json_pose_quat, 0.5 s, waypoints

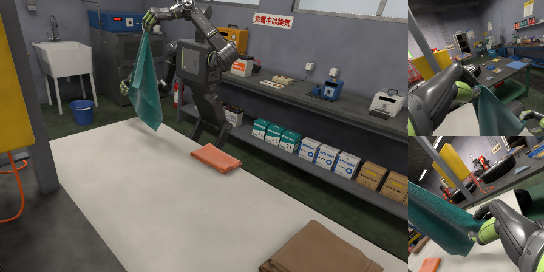R 441 -136 1033, 15 96 -23, 99 -13 10, 34, tips 15 23 124, 21 70 125, 5 76 125, -12 75 121, -28 73 109. L 454 65 1407, 29 -53 -79, -88 17 -44, 0, tips 16 -43 123, 21 -58 126, 4 -56 124, -12 -50 122, -27 -52 109. Base. Camera 1216 1193 1549, -65 -59 -47, -70 71 8
{"right": {"position": [0.441, -0.136, 1.033], "rotation": [0.380, -0.566, -0.541, -0.493], "gripper": 0.034, "thumb": [0.015, 0.023, 0.124], "index": [0.021, 0.070, 0.125], "middle": [0.005, 0.076, 0.125], "ring": [-0.012, 0.075, 0.121], "little": [-0.028, 0.073, 0.109]}, "left": {"position": [0.454, 0.065, 1.407], "rotation": [0.040, 0.559, -0.765, 0.318], "gripper": 0.000, "thumb": [0.016, -0.043, 0.123], "index": [0.021, -0.058, 0.126], "middle": [0.004, -0.056, 0.124], "ring": [-0.012, -0.050, 0.122], "little": [-0.027, -0.052, 0.109]}, "base": [0.000, 0.000, 0.000]}

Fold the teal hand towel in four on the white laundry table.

{"right": {"position": [0.426, -0.163, 1.001], "rotation": [0.405, -0.566, -0.462, -0.549], "gripper": 0.046, "thumb": [0.015, 0.017, 0.124], "index": [0.021, 0.078, 0.125], "middle": [0.002, 0.077, 0.125], "ring": [-0.012, 0.085, 0.121], "little": [-0.027, 0.081, 0.110]}, "left": {"position": [0.453, 0.066, 1.411], "rotation": [0.038, 0.561, -0.762, 0.322], "thumb": [0.021, -0.081, 0.099], "index": [0.020, -0.032, 0.113], "middle": [0.004, -0.046, 0.119], "ring": [-0.012, -0.051, 0.122]}}
